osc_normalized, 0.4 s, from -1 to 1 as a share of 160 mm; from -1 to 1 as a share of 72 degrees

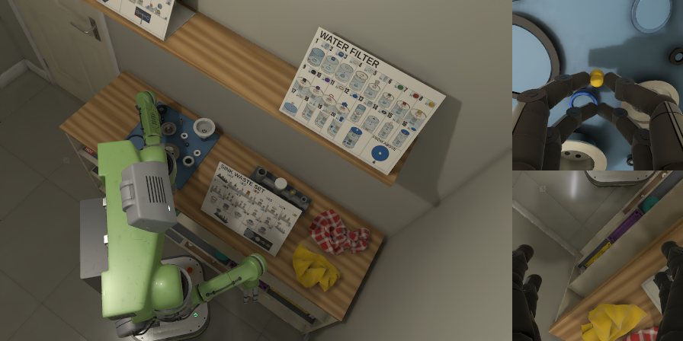R 361 -140 191, 0 0 -100, 0 100 0, 126, tips 18 -74 147, 18 74 147, -18 74 147, -18 -74 147. L 52 722 56, 0 1 -100, 77 63 0, 12, tips 19 13 147, 18 -15 147, -18 -7 146, -18 6 146. Base. Camera 151 -428 1775, 20 43 -88, 97 -20 12

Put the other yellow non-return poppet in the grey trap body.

[0.002, -0.003, -0.001, 0.000, 0.000, 0.000, -1.00, 0.000, 0.000, 0.000, 0.000, 0.000, 0.000, 0.000, 0.000, 0.000, 0.000, 0.000, 0.000, 0.202, -0.148, 0.123, 0.000, 0.000, 0.000, 1.00, 0.000, 0.000, 0.000, 0.000, 0.000, 0.000, 0.000, 0.000, 0.000, 0.000, 0.000, 0.000, 0.000, 0.000, 0.000]
